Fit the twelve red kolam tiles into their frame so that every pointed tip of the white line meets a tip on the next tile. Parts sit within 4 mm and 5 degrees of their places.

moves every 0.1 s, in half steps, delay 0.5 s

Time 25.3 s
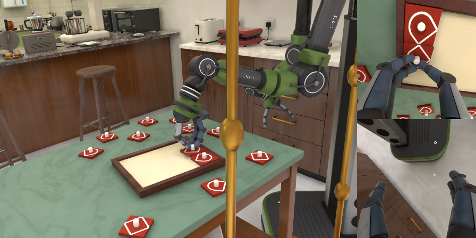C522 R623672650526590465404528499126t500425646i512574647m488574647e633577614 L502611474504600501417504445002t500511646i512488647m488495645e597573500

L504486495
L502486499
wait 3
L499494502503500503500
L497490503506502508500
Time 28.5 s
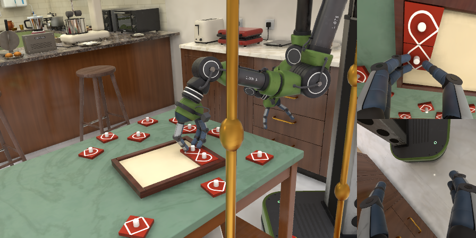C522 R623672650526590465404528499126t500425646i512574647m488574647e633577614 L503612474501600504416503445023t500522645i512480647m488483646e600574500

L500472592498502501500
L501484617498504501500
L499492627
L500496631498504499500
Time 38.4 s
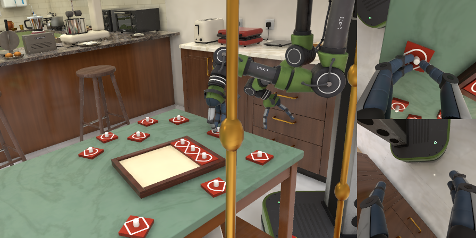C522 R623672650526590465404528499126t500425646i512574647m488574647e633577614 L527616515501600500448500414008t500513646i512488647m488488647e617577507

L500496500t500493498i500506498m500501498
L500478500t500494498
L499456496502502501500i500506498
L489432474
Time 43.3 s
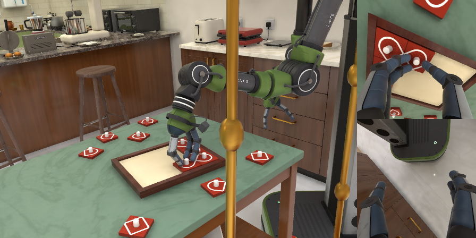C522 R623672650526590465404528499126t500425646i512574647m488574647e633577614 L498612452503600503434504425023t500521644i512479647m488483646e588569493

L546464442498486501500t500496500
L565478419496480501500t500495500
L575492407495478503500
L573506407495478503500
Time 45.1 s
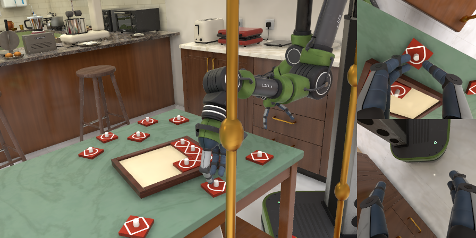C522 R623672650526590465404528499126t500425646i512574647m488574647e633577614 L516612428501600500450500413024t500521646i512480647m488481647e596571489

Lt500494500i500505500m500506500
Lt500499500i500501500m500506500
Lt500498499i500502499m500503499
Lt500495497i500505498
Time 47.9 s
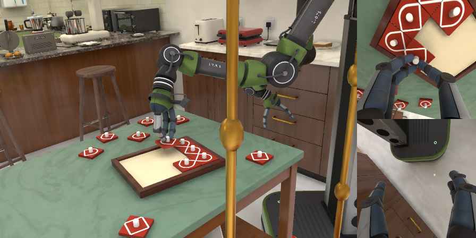C522 R623672650526590465404528499126t500425646i512574647m488574647e633577614 L482606478500600499457500410002t500510645i512487647m488495645e575564501

L498508491504500499500
L498512491
L499516496502500499500
L502514499
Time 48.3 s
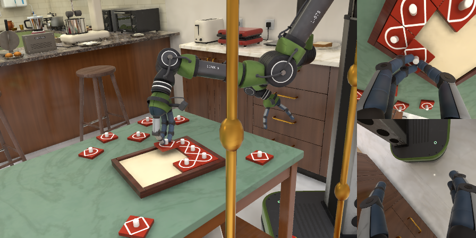C522 R623672650526590465404528499126t500425646i512574647m488574647e633577614 L482608479500600500458500409002t500510646i512487647m488495645e574563502

L503512503
L505508504
L503506503
hold
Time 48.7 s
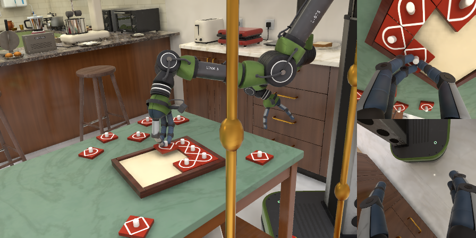C522 R623672650526590465404528499126t500425646i512574647m488574647e633577614 L481609478501600502458502409002t500510646i512487647m488495645e574563501

hold
L502500501
hold
hold
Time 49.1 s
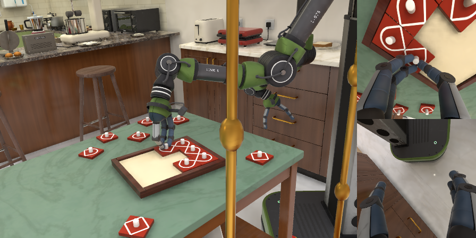C522 R623672650526590465404528499126t500425646i512574647m488574647e633577614 L481612478501600502458502409002t500510646i512487647m488495645e574563501

Lt500498499i500504499
Lt500499500i500500501
Lt500502500i500498500m500498500
Lt500503500i500497500m500497500
Lt500504500i500496499m500495500
Lt500510500i500493500m500490501
Lt500512500m500489501
Lt500512500i500498500m500491501
Lt500509500
hold
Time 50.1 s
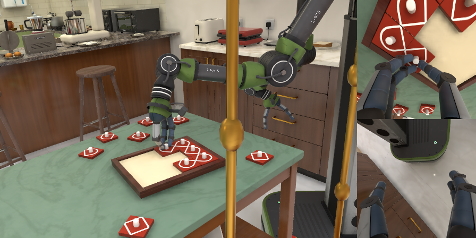C522 R623672650526590465404528499126t500425646i512574647m488574647e633577614 L481612478501600502458502409005t500511645i512485647m488493645e574563501

L501490502i500501499
L502470507t500496500i500504499m500502500
L505458533500502500500t500493499m500503499
L511460570500504500500i500503499
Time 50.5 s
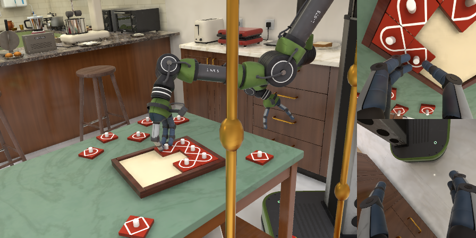C522 R623672650526590465404528499126t500425646i512574647m488574647e633577614 L481612478501600502458502409025t500523645i512479647m488482646e574563501

L517474607498506499500t500501500i500498500m500498500
L521486629498508499500t500501501m500497501
L522492640500508500500m500497501
L523498642500508500500
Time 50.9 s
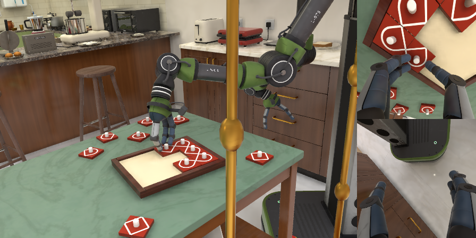C522 R623672650526590465404528499126t500425646i512574647m488574647e633577614 L481611479501600502458502409027t500526645i512481646m488481646e574563501

L523498644500508500500
L521500643500508500500
L521498643500508500500
L521500642500508500500
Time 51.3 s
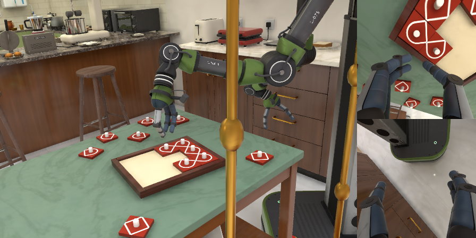C522 R623672650526590465404528499126t500425646i512574647m488574647e633577614 L483605493501600501455501411023t500522645i512482646m488482646e576564506

L523504638500508500500
L520512631500508500500
L517522607
L511532570
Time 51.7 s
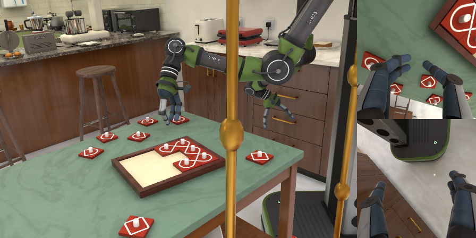C522 R623672650526590465404528499126t500425646i512574647m488574647e633577614 L487605521500600500451501413024t500522645i512481646m488481646e578565517

L509534534500502500500
L505522512
hold
hold
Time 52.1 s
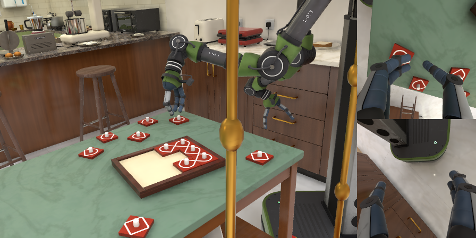C522 R623672650526590465404528499126t500425646i512574647m488574647e633577614 L490606541500600500447500415024t500522645i512481646m488481646e578563524

hold
L501512498502500501500t500496500i500503500m500504500
L501524496i500504500
L501528496t500495500m500504500
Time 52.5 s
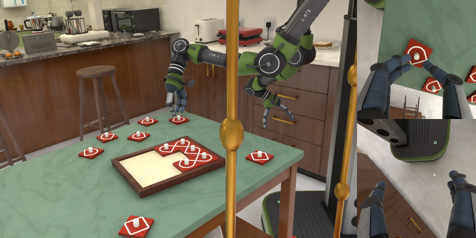C522 R623672650526590465404528499126t500425646i512574647m488574647e633577614 L491611551500600499446500416024t500522645i512481646m488481646e578562528

L501520496t500495500i500504500m500504500
Lt500495500i500504500m500504500
Lt500495500i500504500m500504500
Lt500495500i500504500m500505500
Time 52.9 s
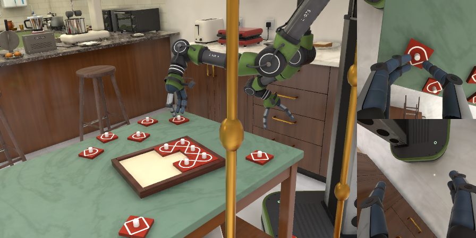C522 R623672650526590465404528499126t500425646i512574647m488574647e633577614 L491613551500600500446500416021t500520645i512482646m488482646e578563527

Lt500495500i500499500
Lt500501500i500499500m500505500
Lm500505500
Lm500505500
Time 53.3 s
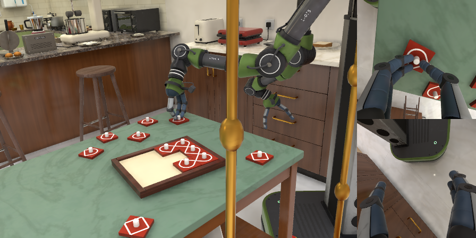C522 R623672650526590465404528499126t500425646i512574647m488574647e633577614 L491616550500600500446500416010t500514645i512486646m488487646e578563527

L502496501t500495499i500503499m500501499
L502478499t500494498i500504499m500500499
L502456494t500495499i500503499m500499499
L499432468i500504499
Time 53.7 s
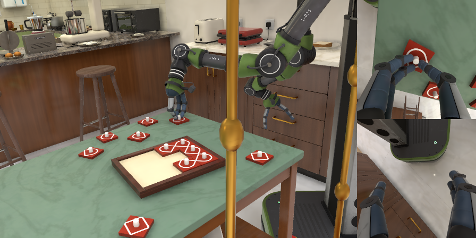C522 R623672650526590465404528499126t500425646i512574647m488574647e633577614 L491616550500600500446500416006t500512646i512486647m488492647e578563527

L497424439
L495438401t500498499
L493464375
L493484358500500500500
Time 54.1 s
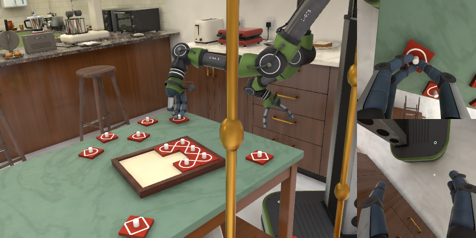C522 R623672650526590465404528499126t500425646i512574647m488574647e633577614 L491614550500600500446500416003t500510645i512486647m488494646e578563527

L490496354
L490498354
L492500354500502500500t500497499
L492500354i500505498
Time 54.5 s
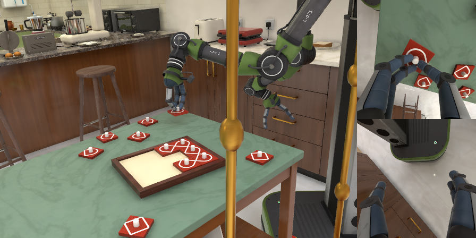C522 R623672650526590465404528499126t500425646i512574647m488574647e633577614 L490603540500600501446500416003t500510645i512486647m488494645e579564524

L492500354
L490498354
L492500354
L492498354m500501500
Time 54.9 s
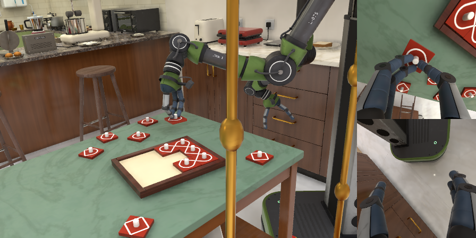C522 R623672650526590465404528499126t500425646i512574647m488574647e633577614 L489602516500600501445501416003t500510645i512486647m488494645e581566515

L492500354
L492498354t500496499
L492502356499502502500
L492506362i500505498
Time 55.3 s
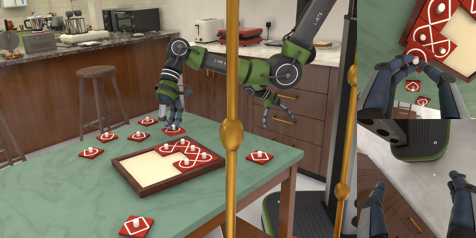C522 R623672650526590465404528499126t500425646i512574647m488574647e633577614 L487603491501600501445501417003t500510645i512486647m488494645e581567506

L493514375i500506498
L496524407
L498532441
L501526475
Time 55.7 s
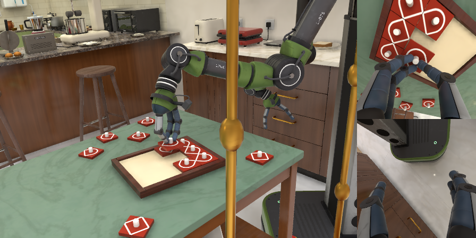C522 R623672650526590465404528499126t500425646i512574647m488574647e633577614 L485603466501600501445501417002t500509645i512486647m488495645e578565498

hold
hold
hold
hold
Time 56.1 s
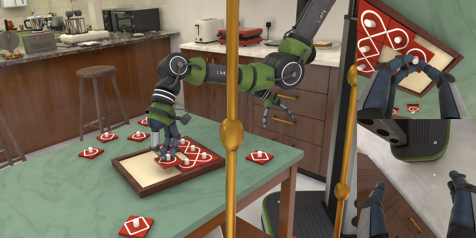C522 R623672650526590465404528499126t500425646i512574647m488574647e633577614 L484607446500600502444501417002t500509645i512486647m488495645e575562488

hold
L498498499500498500500
L496500499501494498500
L496506499
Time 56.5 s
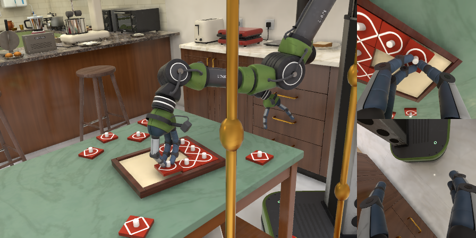C522 R623672650526590465404528499126t500425646i512574647m488574647e633577614 L484609445500600501444501417002t500509645i512486647m488495645e575562488

L499512498
L502514499
L505510497
L506508500
L506506500
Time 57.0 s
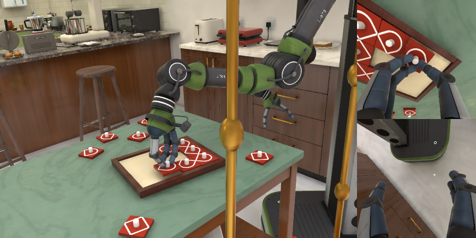C522 R623672650526590465404528499126t500425646i512574647m488574647e633577614 L483609444500600501446501416002t500509645i512486647m488495645e574561488

hold
hold
hold
hold
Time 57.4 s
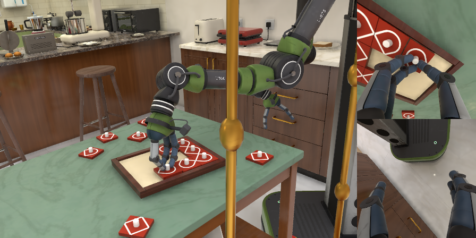C522 R623672650526590465404528499126t500425646i512574647m488574647e633577614 L484611444501600501446502416002t500509645i512486647m488495645e574561488

Lt500498499i500505499
Lt500499500i500502500
Lt500501500i500499500m500499500
Lt500502500i500498500m500497500
Lt500504500i500496500m500496500
Lt500505500i500495500m500495500
Lt500512500i500492500m500489501
Lt500512500m500489501
Lt500511500
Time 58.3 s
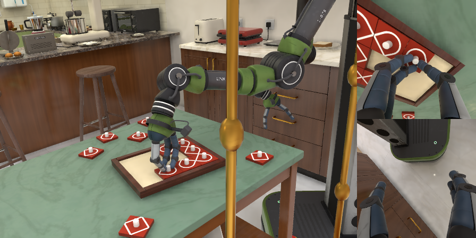C522 R623672650526590465404528499126t500425646i512574647m488574647e633577614 L484612444501600501446501416003t500510646i512485647m488495645e574561488

Lt500507500
L502496501t500502500i500503499
L506480502t500497500m500502500
L515462504500496500500t500493499i500505499m500503499
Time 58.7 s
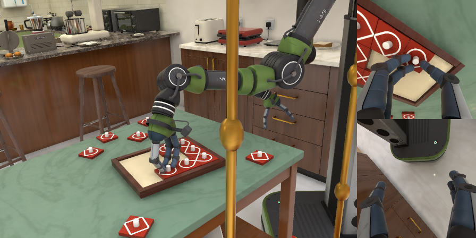C522 R623672650526590465404528499126t500425646i512574647m488574647e633577614 L484612444501600501446502416018t500518645i512479647m488486646e574561488

L549456512500488500500
L583464522500480500500t500499501i500501501m500498501
L615478533500472500500t500501501m500497501
L631490538500470500500
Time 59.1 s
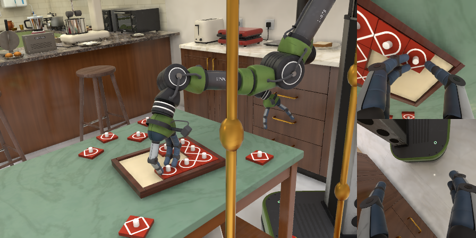C522 R623672650526590465404528499126t500425646i512574647m488574647e633577614 L484612444501600501446502416029t500525645i512477647m488481646e574561488

L636496540499468498500
L637500538499466498500
L636498540499466498500
L638500540501466498500
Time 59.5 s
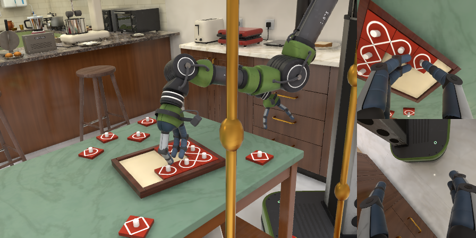C522 R623672650526590465404528499126t500425646i512574647m488574647e633577614 L492606446500600501452501412022t500520645i512480647m488482646e579564490

L638500540501466498500
L637502538500466500500
L631508536500468500500
L618518532501472498500
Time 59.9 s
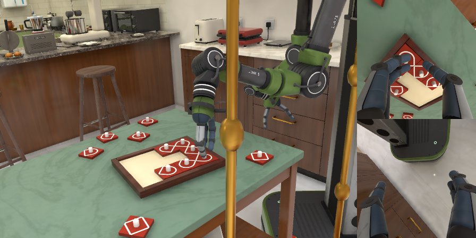C522 R623672650526590465404528499126t500425646i512574647m488574647e633577614 L515605453500600500470500405023t500521645i512480647m488480647e596572496

L586530525501480498500
L552536515499488498500
L523528507
L508516502
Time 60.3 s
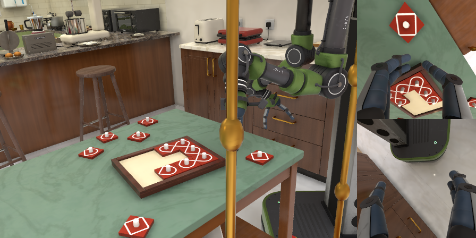C522 R623672650526590465404528499126t500425646i512574647m488574647e633577614 L538605459500600500489500401024t500521645i512480647m488480647e615576503

hold
hold
hold
L502514499502500501500t500496500i500505499m500504500
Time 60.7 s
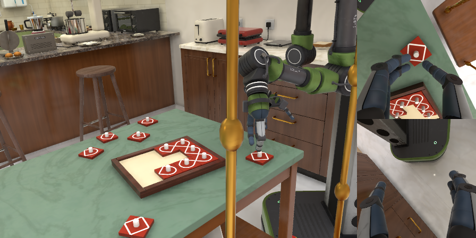C522 R623672650526590465404528499126t500425646i512574647m488574647e633577614 L551610463500600500500500400024t500521645i512480647m488480647e629576508

L500528500t500495500i500506499m500505500
L500530500t500495500i500506500m500505500
L500522500t500495500i500505500m500505500
Lt500495500i500505500m500505500
Lt500495500i500505500m500505500
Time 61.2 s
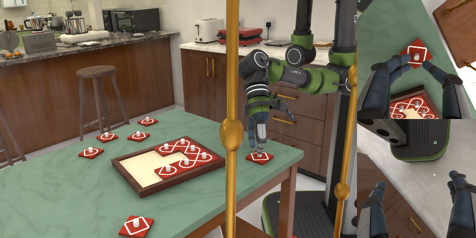C522 R623672650526590465404528499126t500425646i512574647m488574647e633577614 L552611464501600500501500400023t500521645i512480647m488480647e631576508

Lt500499500i500501500m500505500
Lt500501500m500505500
Lm500505500
Lt500497499i500503499m500501499
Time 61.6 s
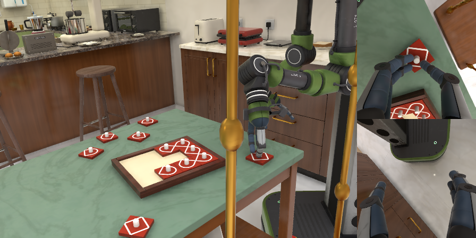C522 R623672650526590465404528499126t500425646i512574647m488574647e633577614 L552615464501600500501500400012t500515645i512486647m488485647e631576508

Lt500493497i500505498m500502498
L502496501
L502480501t500495498i500505498
L498460499t500496499i500506498
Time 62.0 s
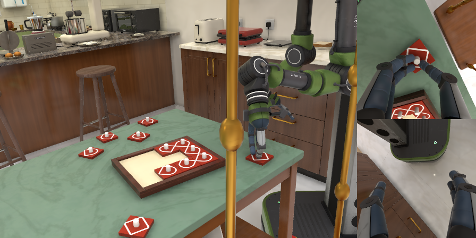C522 R623672650526590465404528499126t500425646i512574647m488574647e633577614 L552616464500600500501500400007t500514646i512488647m488492647e631576508

L477438500
L452426501500504500500
L418438501500506500500
L391460502500508500500
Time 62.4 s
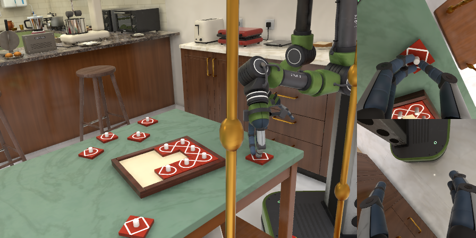C522 R623672650526590465404528499126t500425646i512574647m488574647e633577614 L552616464500600500501500400003t500511645i512488647m488494645e631576508

L375482501502510501500
L368490503502510501500
L366494503499510502500
L366496503499510502500
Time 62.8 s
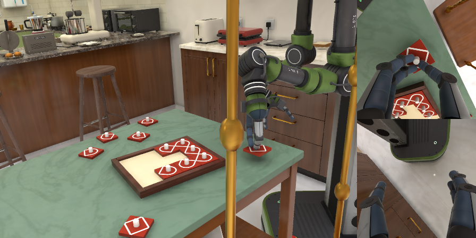C522 R623672650526590465404528499126t500425646i512574647m488574647e633577614 L548607464500600500500500400003t500511645i512488647m488495645e627577507

L366498503499512502500
L368500503499512502500
L376506504499510502500
L389514503501508502500
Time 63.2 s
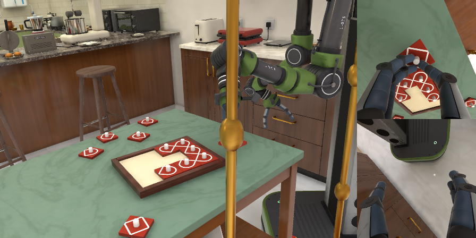C522 R623672650526590465404528499126t500425646i512574647m488574647e633577614 L529603464500600501495501400003t500511645i512488647m488495645e608575502

L420524502501506502500
L452532501
L481526501
hold
